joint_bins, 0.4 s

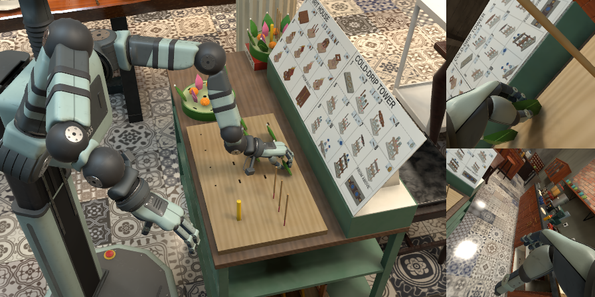R joints 155 -19 -61 119 -61 -15 -7, 443 -331 438, 0 0 -100, 100 0 0, 81, tips 13 -10 103, 18 89 104, 3 90 105, -11 90 102. L joints 93 10 18 84 39 50 22, 596 283 62, 37 18 -91, -82 -40 -41, 9, tips 13 -29 105, 20 -51 105, 5 -51 106, -8 -34 56. Torso joints 792. Base. Camera 695 -876 1214, -19 71 -68, 97 24 -2

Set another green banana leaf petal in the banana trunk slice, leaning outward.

128 128 128 128 128 128 128 255 128 128 128 128 128 128 128 128 128 128 128 128 155 135 132 156 142 127 133 0 128 126 127 128 129 127 128 130 128 128 128 126 128 128 128 128
